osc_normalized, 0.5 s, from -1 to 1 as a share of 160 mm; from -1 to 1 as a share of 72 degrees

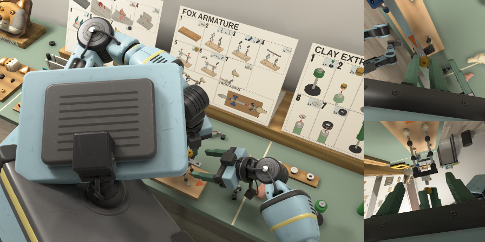R 433 76 135, -40 82 -40, -90 -43 1, 76. L 415 116 162, -1 1 -100, 95 -30 -1, 19. Base. Camera 60 -355 991, 37 53 -76, 80 -60 -3

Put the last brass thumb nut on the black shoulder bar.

[-0.114, 0.205, -0.090, 0.003, -0.009, -0.014, -0.38, 0.000, 0.000, 0.000, 0.000, 0.000, 0.000, 1.00, 0.000, 0.000, 0.000]
